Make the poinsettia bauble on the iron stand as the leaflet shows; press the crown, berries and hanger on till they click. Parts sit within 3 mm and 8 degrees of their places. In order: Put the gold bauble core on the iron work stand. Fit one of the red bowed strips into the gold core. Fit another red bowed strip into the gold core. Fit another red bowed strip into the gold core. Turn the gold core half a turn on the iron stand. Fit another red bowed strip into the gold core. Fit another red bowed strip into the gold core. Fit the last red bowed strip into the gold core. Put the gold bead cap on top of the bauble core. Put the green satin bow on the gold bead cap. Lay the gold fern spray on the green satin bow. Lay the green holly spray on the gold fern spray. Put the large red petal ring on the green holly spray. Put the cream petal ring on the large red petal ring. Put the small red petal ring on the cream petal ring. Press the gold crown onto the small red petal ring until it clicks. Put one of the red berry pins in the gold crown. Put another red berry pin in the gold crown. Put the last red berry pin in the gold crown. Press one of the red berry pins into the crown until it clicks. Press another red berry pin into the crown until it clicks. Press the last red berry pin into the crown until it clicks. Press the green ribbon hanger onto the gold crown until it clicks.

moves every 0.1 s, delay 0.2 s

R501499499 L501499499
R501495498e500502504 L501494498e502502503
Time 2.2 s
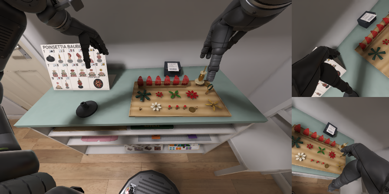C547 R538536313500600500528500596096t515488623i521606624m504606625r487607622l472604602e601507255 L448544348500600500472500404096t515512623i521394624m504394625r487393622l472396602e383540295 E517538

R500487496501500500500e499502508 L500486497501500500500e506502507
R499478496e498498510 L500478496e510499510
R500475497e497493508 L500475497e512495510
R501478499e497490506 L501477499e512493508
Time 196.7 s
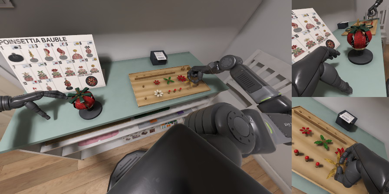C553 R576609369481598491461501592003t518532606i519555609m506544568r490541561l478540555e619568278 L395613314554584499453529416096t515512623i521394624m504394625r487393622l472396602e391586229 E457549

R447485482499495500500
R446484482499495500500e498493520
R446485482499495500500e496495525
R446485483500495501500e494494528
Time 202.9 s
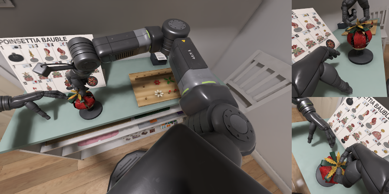C553 R430592322492597478422507562009t518527606i519559609m506544568r490541561l478540555e526539349 L395613314554584499454529416096t515512623i521394624m504394625r487393622l472396602e391586228 E457549

Rt498492503i498509500m500500503r500500502l501499503
Rt500497500m500500502r500500502
Rt501502497r500500502
R502499499i500499500r500500502
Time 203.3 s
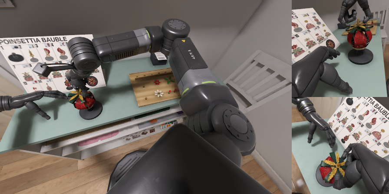C553 R430592322492597478422507562032t515514610i516578608m506543573r490541564l478539559e526539349 L395613314554584499454529416096t515512623i521394624m504394625r487393622l472396602e391586228 E457549

hold
R502499500r500499501
hold
R502499499
hold
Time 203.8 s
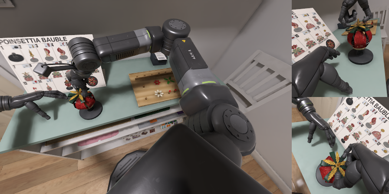C553 R430592322492597478422507562029t516516607i516577608m506543574r490541566l479539559e527539349 L395613314554584499454529416096t515512623i521394624m504394625r487393622l472396602e391586228 E457549

R502499499
hold
R502499500
hold
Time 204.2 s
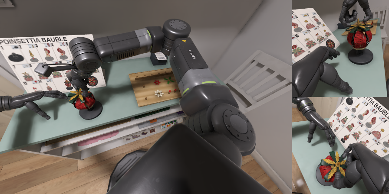C553 R431592322492597478422507562029t516516607i516577608m506543574r490540566l479539559e527539349 L395613314554584499454529416096t515512623i521394624m504394625r487393622l472396602e391586228 E457549

R502499499
hold
hold
R501499500
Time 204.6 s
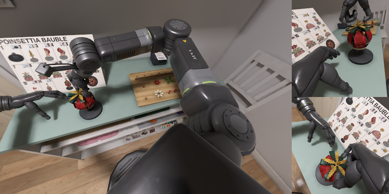C553 R431592322492597478422507562029t516516607i516577608m506543574r490540566l479539559e528539349 L395613314554584499454529416096t515512623i521394624m504394625r487393622l472396602e391586228 E457549

R501497500
R501493499
R501486499
R501480499
R501478500
R501481499
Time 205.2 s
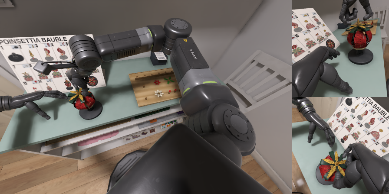C553 R432589322491597478422507562029t516516607i516577608m506543574r490540566l479539559e528538349 L395613314554584499454529416096t515512623i521394624m504394625r487393622l472396602e391587228 E457549

R500487499
hold
hold
hold
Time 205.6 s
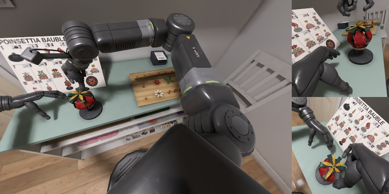C553 R432582322491597478422507562029t516516607i516577608m506543574r490540566l479539559e528535349 L395613314554584499454529416096t515512623i521394624m504394625r487393622l472396602e391587228 E457549

Rt504502501i500503502m500500502
Rt526514503i500519507m499499515r500500505l500500501
R501499499t546535497i502539506m497528545r499510535l500499513
Rt548554483i508554491m497581544r494552554l492521540
Rt525563469i509542485m499601514r493596530l482563538
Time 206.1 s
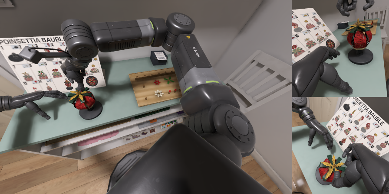C553 R432582322492597478422507562028t524520609i516583611m506542578r490540567l479539560e528535349 L395613314554584499454529416096t515512623i521394624m504394625r487393622l472396602e391586228 E457549

Rt497555467i508522487m501576486r494588500l480581510
Rt485534480i504508493l485559487
Rt491512492i501499501m500507494l496522486
Rt495495505i494478518m499480512r501495503l499502497
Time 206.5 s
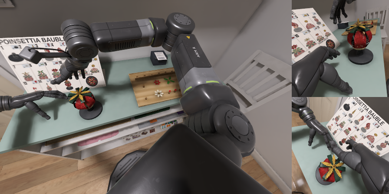C553 R432582322492597478422507562036t571588582i524638602m504640614r483626614l462596603e528535349 L395613314554584499454529416096t515512623i521394624m504394625r487393622l472396602e391586228 E457549

Rt492479513i491446528m499433515r502456516l503479512
Rt481465513i492421521m501404482r506414496l512443510
Rt470457502i497435507m503424456r506415459l518426480
Rt472464494i501462498m502465457r504451447l515446462
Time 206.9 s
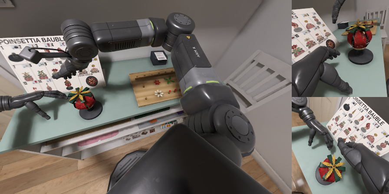C553 R432582322492597478422507562018t559597578i522628612m504634617r483633609l458617590e528535349 L395613314554584499454529416096t515512623i521394624m504394625r487393622l472396602e391586228 E457549

Rt482479494i501488498m501493480l509480465
Rt491490496i500499500m500498493l504497486
Rt496496498i500498499m500500495r500500497l501499494
R502498500500499500500i500496499l500500496
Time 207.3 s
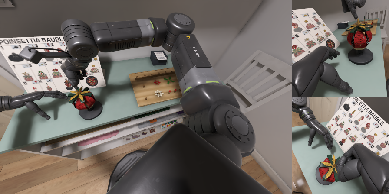C553 R432582322492597478422507562000t526549583i517554626m506543579r490540569l477539567e528535349 L395613314554584499454529416096t515512623i521394624m504394625r487393622l472396602e391586228 E457549

R503496501501498501500t498498499i500495499
R507493503503496502500
R513491507506493503500
R518493510507491504500e526499502
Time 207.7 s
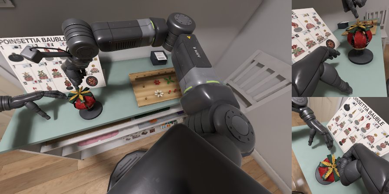C553 R432582322492597478421507561000t522545581i517551625m506543574r490540566l478538561e529535349 L395613314554584499454529416096t515512623i521394624m504394625r487393622l472396602e391586228 E457549

R521499513507490505500
R518507511507491504500
R510514505505493503500
R502516499
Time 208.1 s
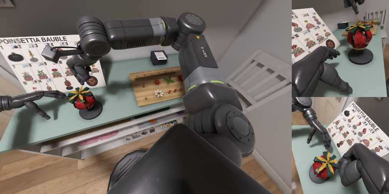C553 R438579326488598486414497552000t521544580i517548624m506543574r490540566l477539560e539535350 L395613314554584499454529416096t515512623i521394624m504394625r487393622l472396602e391587228 E457549

R498514497
R498509497
R499503498
hold
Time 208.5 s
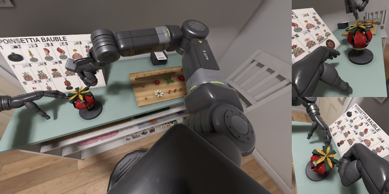C553 R440585328486599489412493546000t521544580i517548624m506543574r490540566l477539560e543539350 L395613314554584499454529416096t515512623i521394624m504394625r487393622l472396602e391586228 E457549

hold
R499502498
R498505498
R498506498
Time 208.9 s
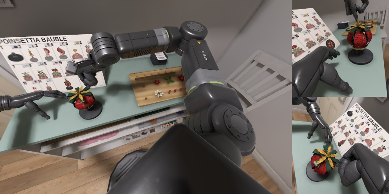C553 R440586327486599489412493546000t521544580i517548624m506543574r490540566l477539560e542540350 L395613314554584499454529416096t515512623i521394624m504394625r487393622l472396602e391586228 E457549

R499505498
R499503498
R500502498
R501500498
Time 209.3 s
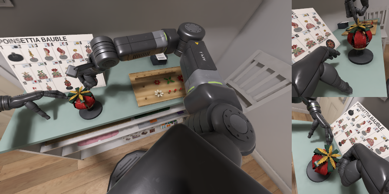C553 R439589327487599489412493546000t521544580i517548624m506543574r490540566l477539560e541541350 L395613314554584499454529416096t515512623i521394624m504394625r487393622l472396602e391586228 E457549

hold
R501499498
R501499498
R502499497
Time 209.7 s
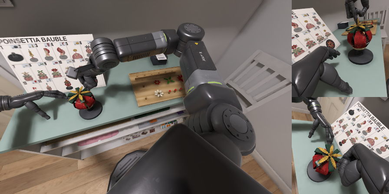C553 R439589326487599489412493546000t521544580i517548624m506543574r490540566l477539560e541542351 L395613314554584499454529416096t515512623i521394624m504394625r487393622l472396602e391586228 E457549

hold
hold
R501499498
hold
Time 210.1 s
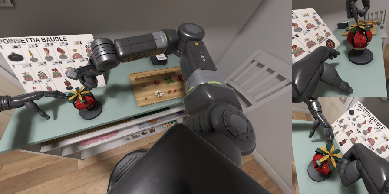C553 R439590326486599489412493546000t521544580i517548624m506543574r490540566l477539560e541542351 L395613314554584499454529416096t515512623i521394624m504394625r487393622l472396602e391586228 E457549

hold
hold
R501499498
hold
hold
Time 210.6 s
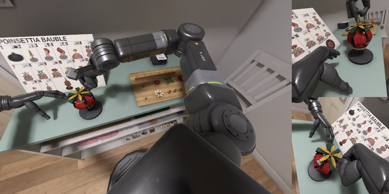C553 R440590326486599489412493546000t521544580i517548624m506543574r490540566l477539560e541542351 L395613314554584499454529416096t515512623i521394624m504394625r487393622l472396602e391586228 E457549

hold
R501497501
R502495502
R503491503
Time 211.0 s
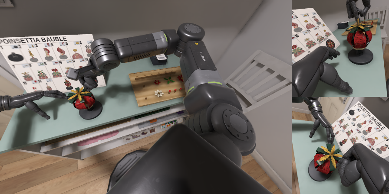C553 R440590325487599489412493546000t521544580i517548624m506543574r490540566l477539560e541542351 L395613314554584499454529416096t515512623i521394624m504394625r487393622l472396602e391586228 E457549

R505486503
R507478503e509488498
R508473504
R507477503
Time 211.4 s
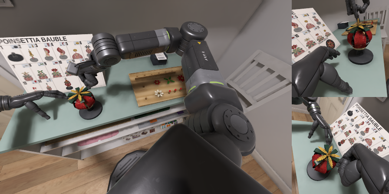C553 R441585327487599489412493546000t521544580i517548624m506543574r490540566l477539560e543540350 L395613314554584499454529416096t515512623i521394624m504394625r487393622l472396602e391586228 E457549

R505484502
R503491501
hold
hold
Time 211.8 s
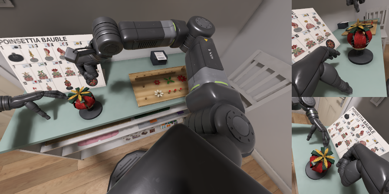C553 R443577329486599489412493546000t521544580i517548624m506543574r490540566l477539560e546536350 L395613314554584499454529416096t515512623i521394624m504394625r487393622l472396602e391586229 E457549

hold
Rt500500502i499503501
Rt499498518i498517504
Rt497481538i497537503
Rt496458540i499546500l501500500
Rt496449524i500540496
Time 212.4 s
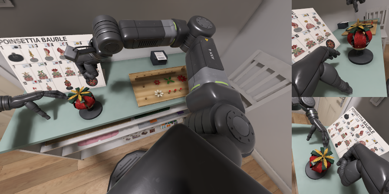C553 R444577329486599489412493546000t520544591i516559627m506543574r490540566l477539560e547536349 L395613314554584499454529416096t515512623i521394624m504394625r487393622l472396602e391586228 E457549

hold
Rt499483498i500511497
Rt499493498
hold
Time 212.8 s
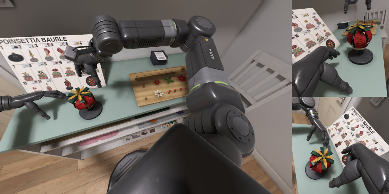C553 R444577329487599489412493546066t515492624i515604624m506543574r490540566l478539560e547536349 L395613314554584499454529416096t515512623i521394624m504394625r487393622l472396602e391586228 E457549

hold
R506500502t500510501i500495501
R512501505501499500500t500516501i500490501
R523503511t500515499i500489501
R533506517501499499500t500511493i500487495
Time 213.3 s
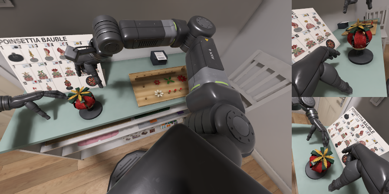C553 R444577329487599489412493546069t515490623i515604624m506543574r490540566l478539560e548536349 L395613314554584499454529416096t515512623i521394624m504394625r487393622l472396602e391586228 E457549

R542510522501499498500t501511486i500487488
R547513525502499498500t501510485i501487483e548511487
R549514526502499498500t501509489i501490488
R548514525501498498500i500497494
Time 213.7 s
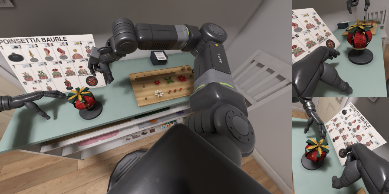C553 R454579334487599491411493545043t515507620i515588623m506543574r490540566l478539560e562541348 L395613314554584499454529416096t515512623i521394624m504394625r487393622l472396602e391586228 E457549

R548516525501498498500i500497499
R548515526501499498500t500502499i500498499l501500499
R547515526502499498500t500502499i500497499m500500498r500500498l501501498
R548515526502499498500t500501500i500499500m501500500r500500499l501500500
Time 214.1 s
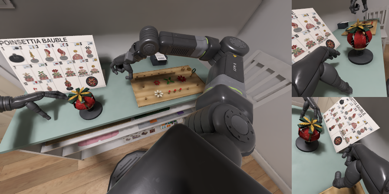C553 R477587347490599493410494543027t516518607i516577608m506543574r490540566l478539560e582547340 L395614315554584499454529416096t515512623i521394624m504394625r487393622l472396602e391587229 E457549

R548516525502499498500m500500501r500500501
R547516525501499498500r500500501l500500501
R547517525501499498500e522508476
R547516525502499498500e519508479
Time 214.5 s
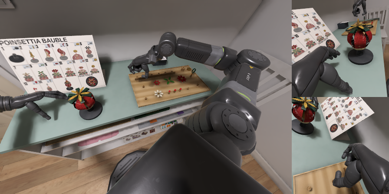C553 R496594358493600495409495541024t516520606i516574607m507543574r490540566l479539560e597552328 L395614315554584499454529416096t515512623i521394624m504394625r487393622l472396602e391586229 E457549

R547517525502499498500e516507481
R547516525502498498500e514504483
R548517525e511504486
R548518525502499498500e508504489
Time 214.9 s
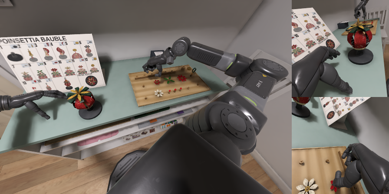C553 R516601369495600496408497540024t516520606i516574608m506544575r490540566l479539560e605554318 L395613314554584499454529416096t515512623i521394624m504394625r487393622l472396602e391586228 E457549

R547519525502499498500e505503493
R545519524502498498500e503502496
R541518521502499498500e501501499
R534518518502499498500e500500501
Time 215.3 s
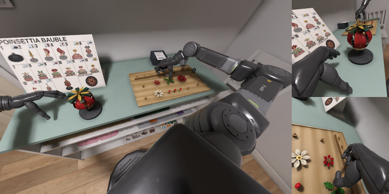C553 R536609380497600498408498538024t516520606i516574608m506544575r490540566l479539560e608556314 L395613314553584499454529416096t515512623i521394624m504394625r487393622l472396602e391586229 E457549

R521515511e499500503
R508512504e499500503
R501507499e499501501
R500501498500500499500
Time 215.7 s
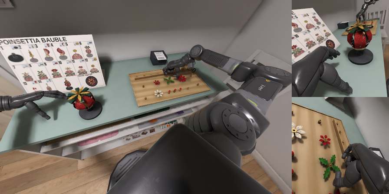C553 R550617388499600500407499537024t516520606i516574608m506544575r490540566l479539560e608556314 L395613314553584499453529416096t515512623i521394624m504394625r487393622l472396602e391586229 E457549

R500499499
hold
hold
R499502498
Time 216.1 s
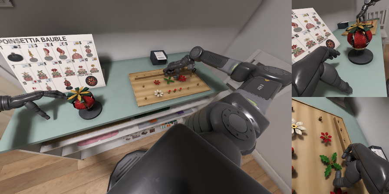C553 R551619388500600500407500537024t516520606i516574608m506544575r490540566l479539560e608556314 L395613314554584499454529416096t515512623i521394624m504394625r487393622l472396602e391586228 E457549

R499505498
R499507498
R500508498501500499500
R500507498
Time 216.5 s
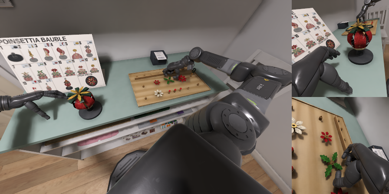C553 R551620388500600500407500537024t516520606i516574608m506544575r490540566l479539560e608556314 L395613314554584499454529416096t515512623i521394624m504394625r487393622l472396602e391586229 E457549

R500505498
R500503499
hold
hold
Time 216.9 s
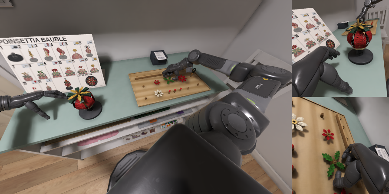C553 R551624388501600501407500537024t516520606i516574608m506544575r490540566l479539560e608556315 L395613314554584499454529416096t515512623i521394624m504394625r487393622l472396602e391586229 E457549

hold
hold
hold
R499497498
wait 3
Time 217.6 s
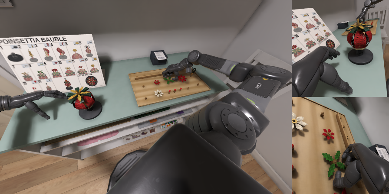C553 R550624387501600501407500537024t516520606i516574608m506544575r490540566l479539560e608556315 L395613314554584499454529416096t515512623i521394624m504394625r487393622l472396602e391586228 E457549

R500499498499500501500
hold
R500498499
R500498499
hold
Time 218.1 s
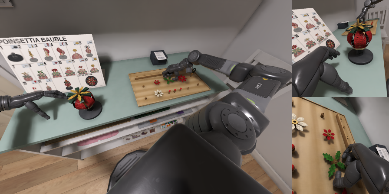C553 R551624387500600500407500537024t516520606i516574608m506544575r490540566l479539560e608556315 L395613314554584499454529416096t515512623i521394624m504394625r487393622l472396602e391586229 E457549

hold
Rt501504500i501495500
hold
Ri501495500
Ri500495500
Rt500502500i500495500
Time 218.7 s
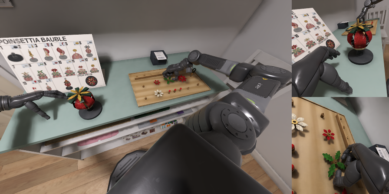C553 R551624387500600500407500537019t517523606i517570608m506544575r490540566l479539560e608556315 L395613314554584499454529416096t515512623i521394624m504394625r487393622l472396602e391586229 E457549

Rt500503500i500495500
Rt500503500i500495500
Rt501504500i501495500
Rt501504500i501495500
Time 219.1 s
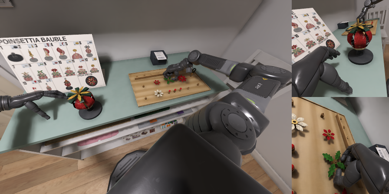C553 R551624387500600500407500537013t517526606i518565608m506543574r490540566l479539560e608556315 L395613314554584499454529416096t515512623i521394624m504394625r487393622l472396602e391586229 E457549

Rt500504500i500495500
Rt500504500i500495500
Rt500500499i500499499
Rt500501498i501498498m500500498r500500498l500500498
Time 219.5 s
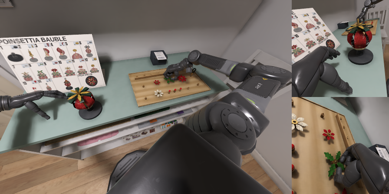C553 R551624387500600500407500537007t518529607i518560608m506543574r490540566l479539560e608556315 L395613314554584499454529416096t515512623i521394624m504394625r487393622l472396602e391586229 E457549

Rm500500497r500500497
R500498499t500503499i500496499m500500497r500500497l501500497
R500497499i500496499m500500497r500500497
R500496499
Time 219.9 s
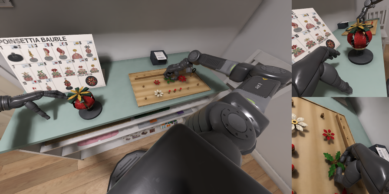C553 R551624387500600500407500537007t518530606i519560608m506544572r490540564l478539558e608556315 L395613314554584499454529416096t515512623i521394624m504394625r487393622l472396602e391586229 E457549

R500496499m500500497r500501498l500501498
R500496499
R500495499
R500494499
